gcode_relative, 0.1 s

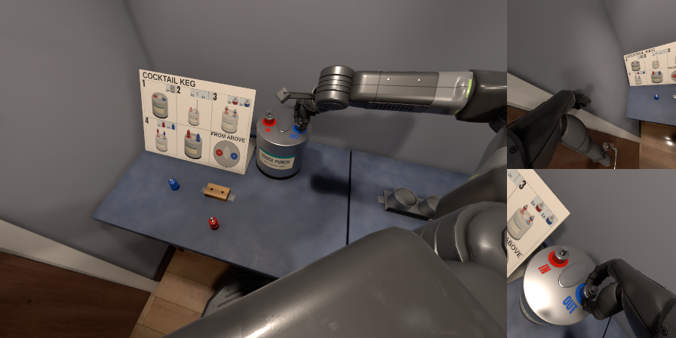R 450 -358 211, 2 -1 -100, 93 -36 2, 23, tips 16 27 124, 24 66 125, 6 65 124, -10 43 56, -22 42 51. L 342 354 612, 0 0 -100, -100 0 0, 96, tips 15 12 123, 21 -106 124, 4 -106 125, -13 -107 122, -28 -104 102. Base. Head -23 54. Camera 57 -29 661, 53 -23 -81, -40 -92 0

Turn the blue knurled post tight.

T1 G91 G1 X-0.3 Y0.1 Z-0.4 A0.1 B0.2 C-5.9 S8.2
